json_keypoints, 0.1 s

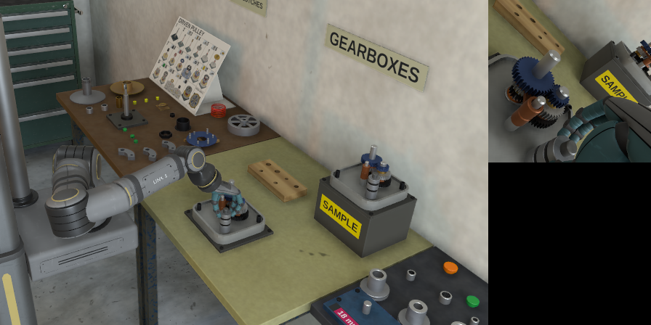R 384 -198 85, 0 -3 -100, 98 -18 1, 23, tips 12 20 104, 20 55 105, 6 56 105. Base. Camera -259 -1198 947, 49 71 -51, 84 -53 6
{"arm": {"points": [383.7, -193.8, 204.5, 362.7, -193.7, 84.4, 405.1, -201.3, 84.7], "thumb": [12.4, 19.8, 104.4], "index": [20.2, 55.1, 105.4], "middle": [5.7, 55.8, 104.9]}, "base": [0.0, 0.0, 0.000]}

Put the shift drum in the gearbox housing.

{"arm": {"points": [383.3, -193.1, 204.4, 369.7, -194.2, 84.3, 397.4, -199.2, 84.5], "thumb": [14.4, 30.8, 102.4], "index": [19.2, 49.1, 104.4], "middle": [5.7, 51.8, 103.9]}, "base": [-0.2, 0.0, 0.000]}
